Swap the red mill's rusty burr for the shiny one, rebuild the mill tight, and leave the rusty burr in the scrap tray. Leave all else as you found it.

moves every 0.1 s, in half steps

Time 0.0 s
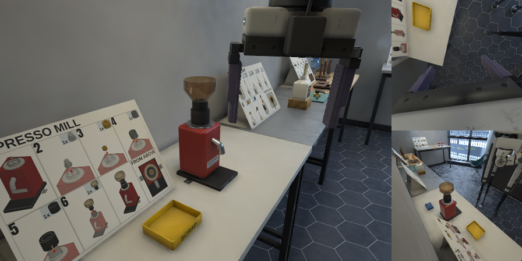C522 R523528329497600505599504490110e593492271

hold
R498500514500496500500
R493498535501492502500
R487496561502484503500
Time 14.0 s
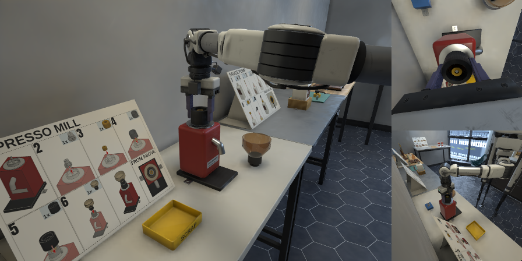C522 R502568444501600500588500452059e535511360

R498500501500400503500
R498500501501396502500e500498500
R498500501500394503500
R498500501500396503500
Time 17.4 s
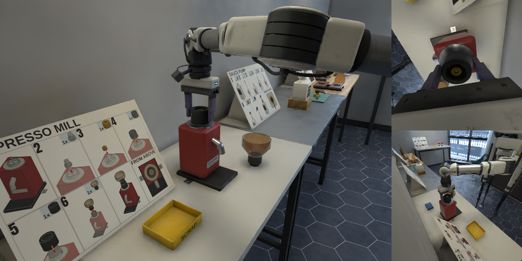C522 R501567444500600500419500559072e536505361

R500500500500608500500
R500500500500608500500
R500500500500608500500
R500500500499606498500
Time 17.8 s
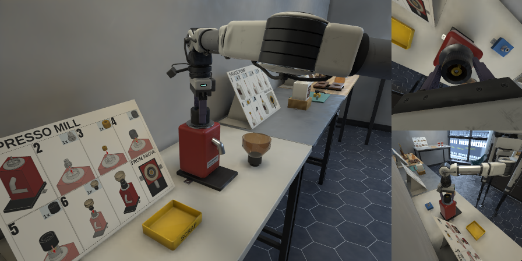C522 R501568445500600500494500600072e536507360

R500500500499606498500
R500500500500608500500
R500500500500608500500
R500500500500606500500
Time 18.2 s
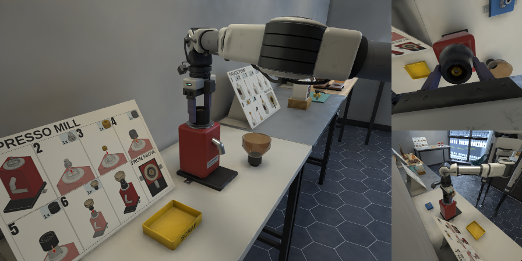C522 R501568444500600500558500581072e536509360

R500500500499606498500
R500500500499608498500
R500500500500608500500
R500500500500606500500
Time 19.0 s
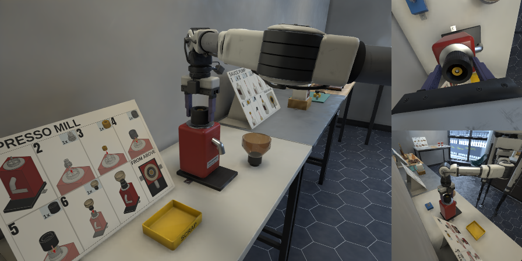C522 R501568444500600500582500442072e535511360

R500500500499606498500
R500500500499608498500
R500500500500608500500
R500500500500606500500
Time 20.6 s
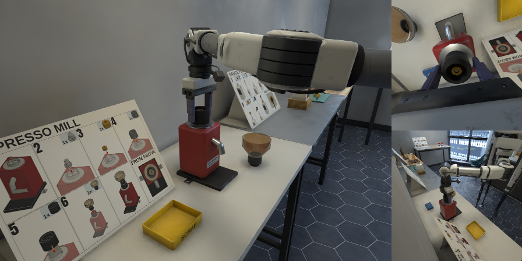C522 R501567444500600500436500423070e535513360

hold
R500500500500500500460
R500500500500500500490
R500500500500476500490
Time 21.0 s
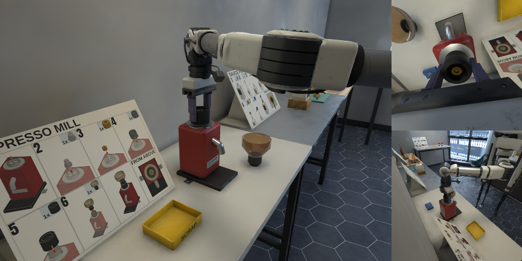C522 R501567444500600500437500422059e535513360

R500500500500434500490
R500500500500404500500
R500500500500396500500e500502500
R500500500501394502500
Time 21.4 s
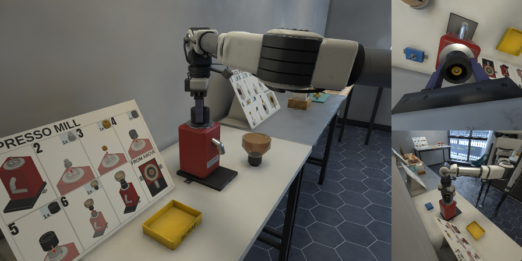C522 R501567444500600500499500400059e535512360

R500500500501392502500
R498500501501392502500
R498500501500394503500
R498500501500394503500
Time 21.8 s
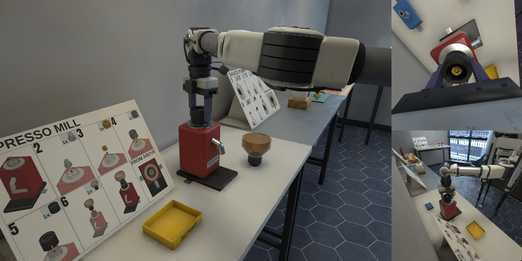C522 R502567444501600500570500429059e535512360

R498500501500392503500
R498500501501392502500
R498500501500392503500
R498500501500394503500
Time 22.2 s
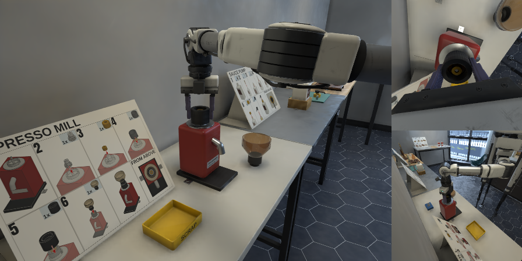C522 R502567444501600500600499499059e536510360

R498500501500394503500
R498500501500392503500
R498500501500392503500
R498500501500392503500
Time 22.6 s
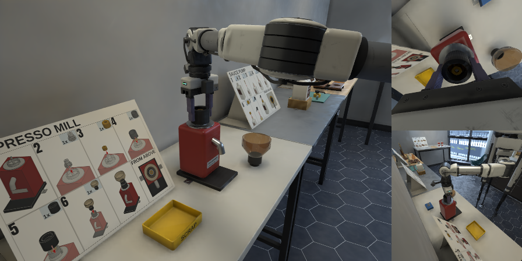C522 R502567444501600501572499570059e536509360

R498500501500394503500
R498500501498394504500e501498502
R497500500497392502500
R497500500497392502500
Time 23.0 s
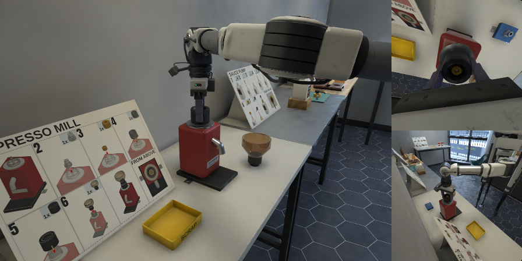C522 R502567444501600501502499600059e536508360

R497500500497392502500
R497500500498394501500
R497500500498394501500
R497500500498392501500
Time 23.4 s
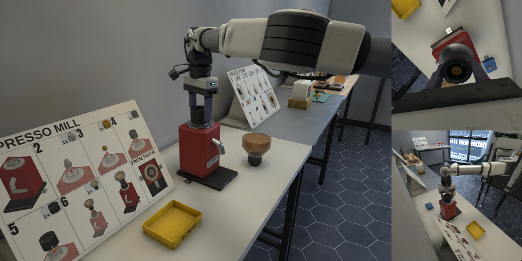C522 R502567445500600501439499579059e536506360

R497500500498392501500
R497500500497392500500
R499500498497392500500
R499500498497416500500
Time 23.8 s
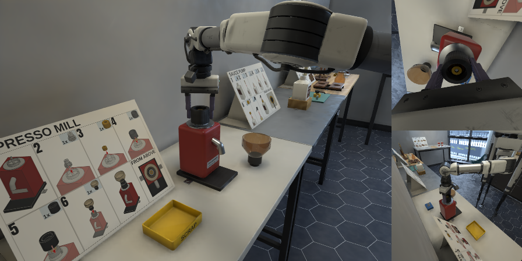C522 R502567445500600501400500504059e537504360

R499500498497458500500
hold
hold
R499502498500500500513
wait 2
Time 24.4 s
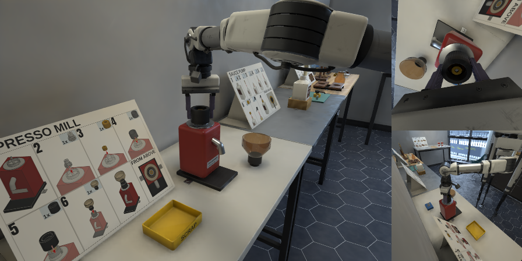C522 R502567445500600501400500493059e537503361

hold
hold
hold
R501498502500508500500
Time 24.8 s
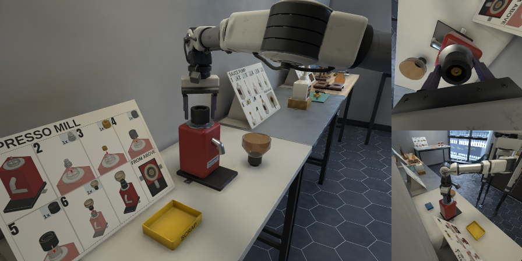C522 R501567444500600500400500493072e537503361

R501498502500544500500
R500500500499582498500
R500502500499602498500
R500500500500606500500
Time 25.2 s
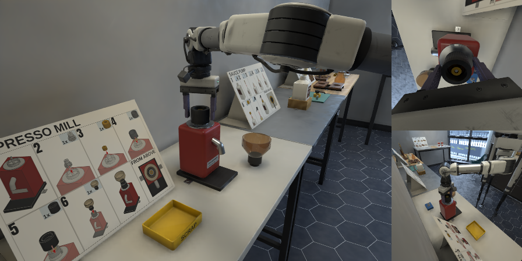C522 R501567444501600500409500542072e537504361

R500500500500608500500
R500500500500608500500
R501500502500608500500
R500500500500606500500
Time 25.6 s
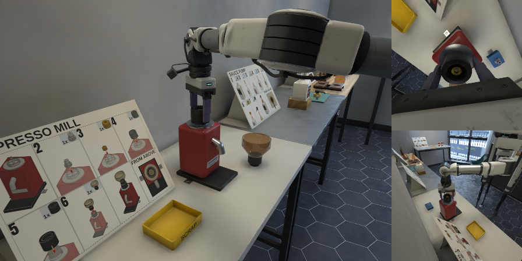C522 R501567444500600500456500590072e536506360

R500500500500606500500
R500500500499608498500
R500500500499608498500
R498500501500606500500
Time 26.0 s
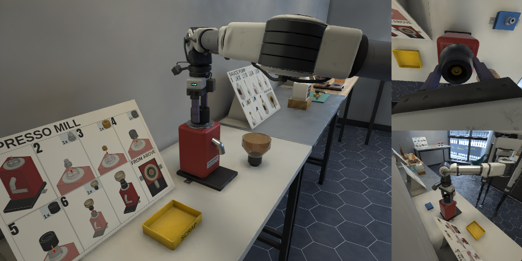C522 R501567444500600500541500591072e536508361

R500500500500606500500
R500500500500608500500
R500500500499608498500
R500500500499606498500
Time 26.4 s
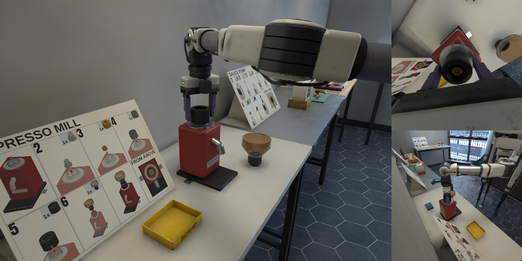C522 R501567444500600500590500544072e536509360

R500500500500606500500
R500500500500608500500
R500500500499608498500
R500500500499606498500
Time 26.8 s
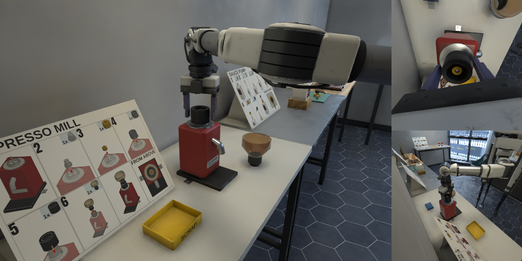C522 R501567444500600500591500459072e536511360

R500500500499606498500
R500500500500608500500
R500500500500608500500
R500500500499606498500
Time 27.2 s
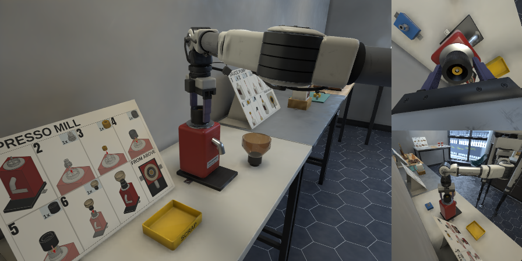C522 R501567445500600500545500411072e535512360

R500500500499606498500
R500500500500608500500
R500500500500608500500
R500500500499600498500
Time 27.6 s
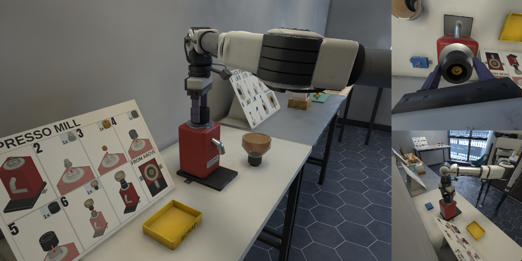C522 R501567444500600500460500408072e535512360

R500500500499562498500
R500500500500524500500
hold
hold
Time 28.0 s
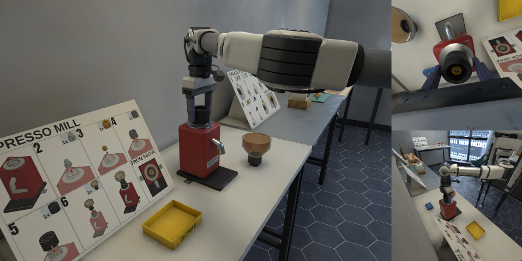C522 R501567444500600500436500423072e535513360

R500500500500498500460
R500500500500500500460
R500500500500500500460
hold
R500500500500500500460
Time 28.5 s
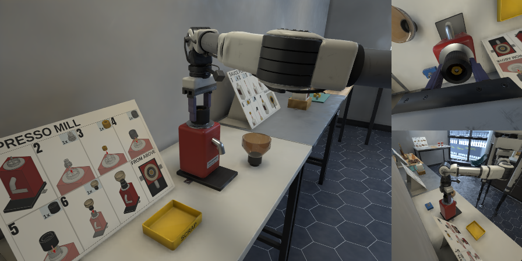C522 R501567444500600500436500423059e535513360

R500500500500500500490
R500500500500492500490
R500500500500456500490
R500500500500418500500
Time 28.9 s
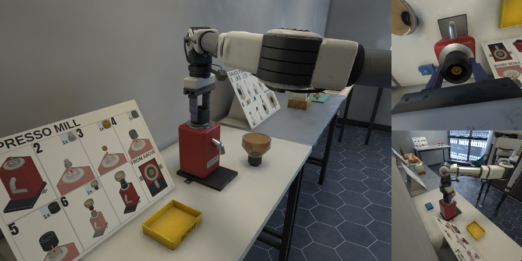C522 R501567444500600500454500411059e535512360

R500500500500398500500e500504500
R500500500501394502500
R500500500501392502500
R500500500501392502500
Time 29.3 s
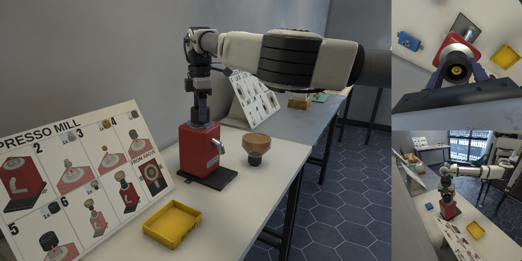C522 R501567444501600500529500404059e535512360

R498500501501392502500
R498500501501394502500
R498500501500394503500
R498500501500392503500
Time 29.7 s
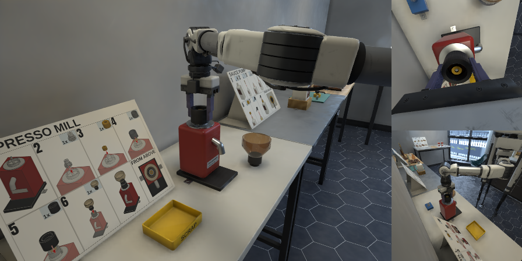C522 R502567444501600500583499444059e535511360

R498500501500392503500
R498500501500394503500
R498500501500394503500
R498500501500392503500
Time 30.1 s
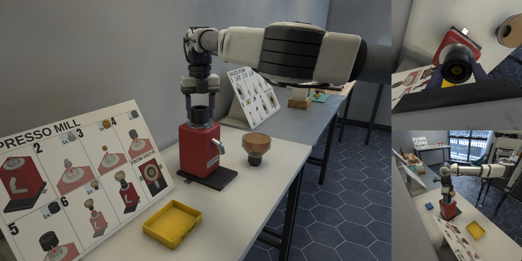C522 R502567444501600500598499518059e536510360

R498500501500392503500
R498500501500392503500
R498500501498394504500
R498500501497394502500
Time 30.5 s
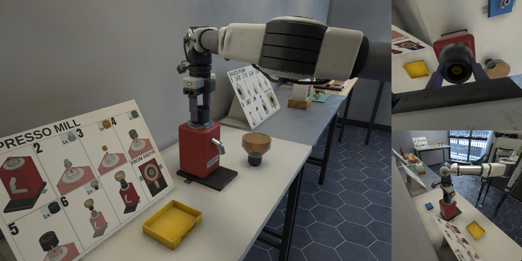C522 R502567444501600501557499582059e536508360

R497500500497392502500
R497500500497392502500
R497500500497392502500e501498504
R497500500497394502500
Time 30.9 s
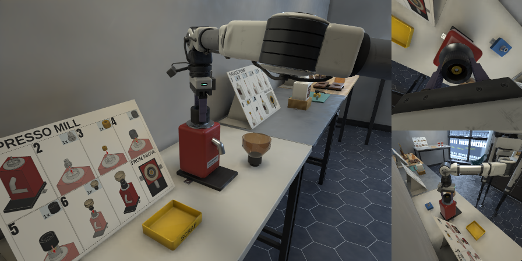C522 R502567444500600501473499596059e536507360

R497500500498394501500
R497500500498392501500
R497500500497392500500
R497500500497392500500
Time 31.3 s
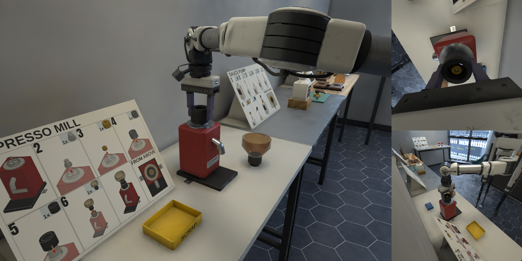C522 R502567445500600501418499558059e536505360

R497500500497392500500
R499500498497400500500
R499500498497436500500
hold
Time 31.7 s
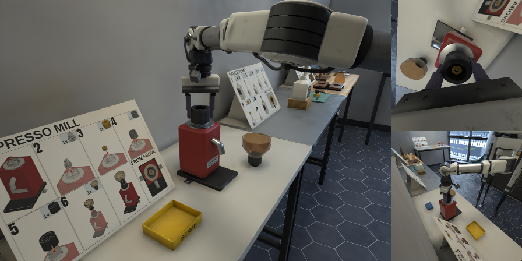C522 R502567445500600501400500495059e537503361

hold
hold
R499500498499500498513
hold
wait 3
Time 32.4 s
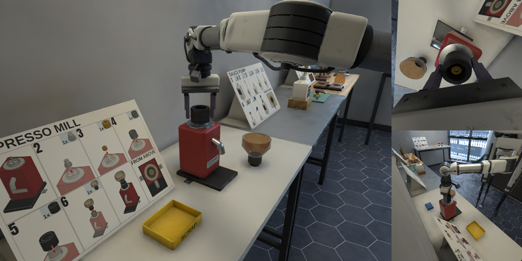C522 R501567444500600500400500493072e537503361

hold
R501500502500524500500
R501500502500566500500
R500500500500596500500
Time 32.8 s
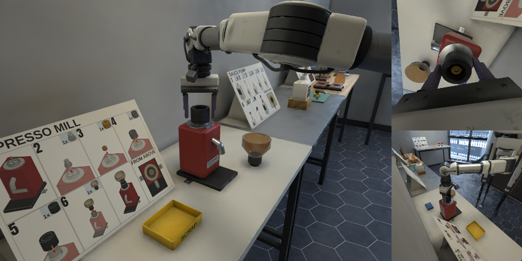C522 R501567445500600500401500515072e537504361

R500500500500606500500
R500500500500606500500
R500500500500606500500
R500502500500606500500
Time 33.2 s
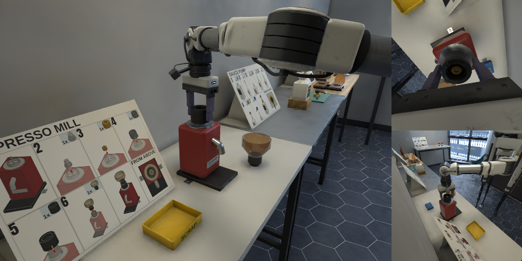C522 R501567445500600500439500580072e536506360

R500502500500608500500
R500500500500608500500
R500498500499608498500
R500500500499606498500
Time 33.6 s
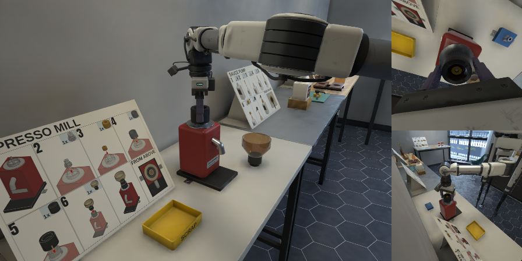C522 R501567444500600500513500599072e536507360

R500500500500606500500
R500500500500608500500
R500500500500608500500
R500500500500606500500
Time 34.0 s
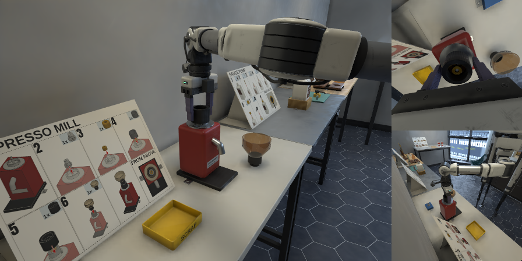C522 R501567444500600500579500561072e536509360

R500500500500606500500
R500500500499608498500
R500500500499608498500
R500500500500606500500
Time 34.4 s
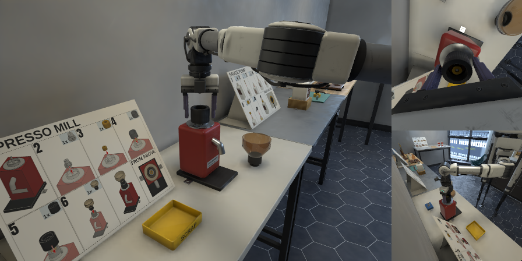C522 R501567444500600500599500487072e536510360

R500500500500606500500
R500500500499606498500
R500500500499608498500
R500500500500608500500
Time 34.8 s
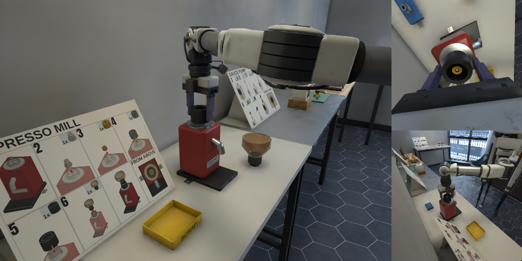C522 R501567444500600500562500421072e535511360

R500500500500606500500
R500500500499606498500
R500500500499608498500
R498500501500608500500
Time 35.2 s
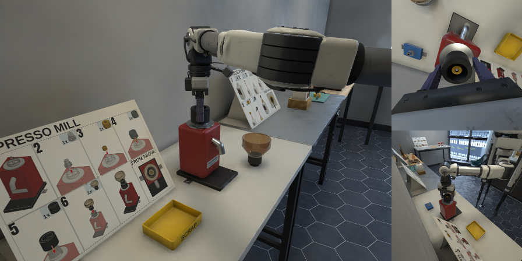C522 R502567444500600500498500400072e535512360

R500500500500606500500
R500500500500584500500
R500500500500542500500
hold
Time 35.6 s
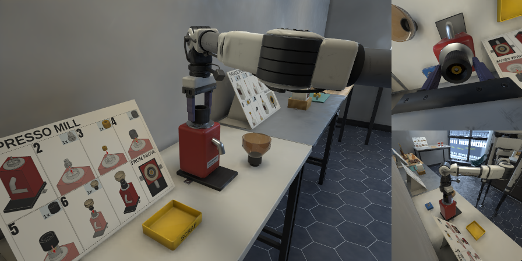C522 R501567444500600500437500422072e535512360

hold
R500500500500500500460
R500500500500500500460
R500500500500500500460
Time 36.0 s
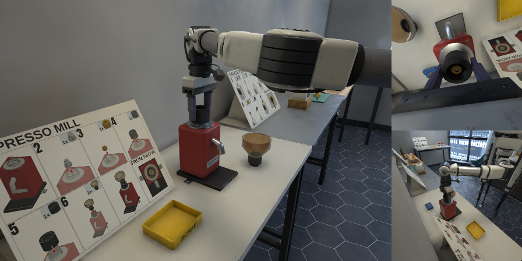C522 R501567444500600500436500423060e535512360

R500500500500500500460
R500500500500500500490
R500500500500500500490
R500500500500492500490
R500500500500454500500
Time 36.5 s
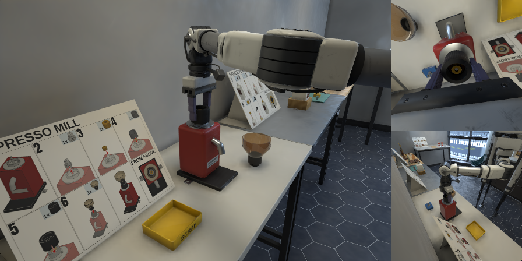C522 R501567444500600500438500422059e535512360

R500500500500414500500
R500500500500392500500e500504503
R500500500500388500500
R500500500500388500500
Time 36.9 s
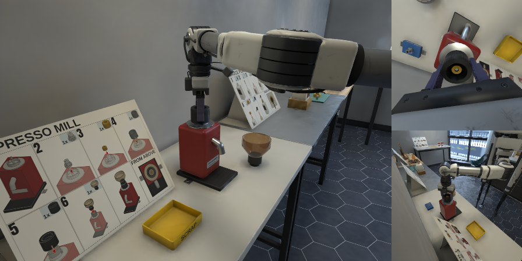C522 R501567444500600500513500401059e535513360

R500500500501388502500
R501500502501388502500
R501500502501388502500
R500500503501388502500
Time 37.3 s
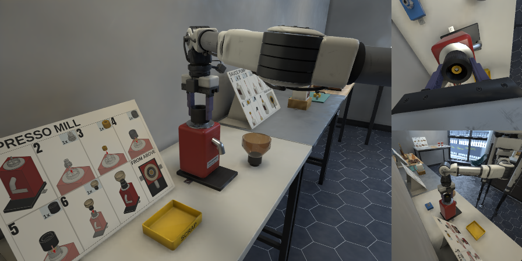C522 R501566444501600500581499442059e535511360

R500500503500386503500
R498500501500386503500
R498500501500388503500
R498500501500388503500
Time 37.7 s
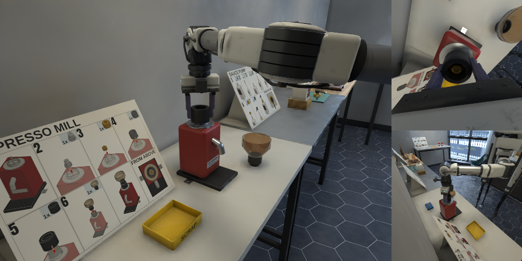C522 R502566444501600500598499520059e536510360

R497500502500388503500
R497500502500388503500
R497500502500388503500
R497500502498386504500
